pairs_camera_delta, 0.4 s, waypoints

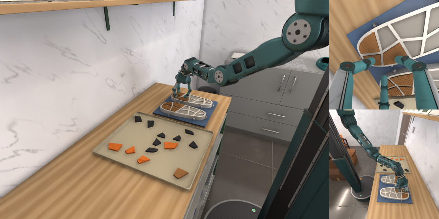R 97 -101 1243, -15 81 57, 18 59 -79, 54, tips 0 -33 153, 33 19 155, -30 18 152. Base. Camera 622, 1 -86 -51

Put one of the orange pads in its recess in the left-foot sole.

position x=-33 y=+15 z=-79 rotation rx=-5.5 ry=-2.4 rz=-12.4 grip=-14 thumb thumb_x=+0 thumb_y=+4 thumb_z=+0 index index_x=-7 index_y=-4 index_z=-3 middle middle_x=+5 middle_y=-2 middle_z=+0
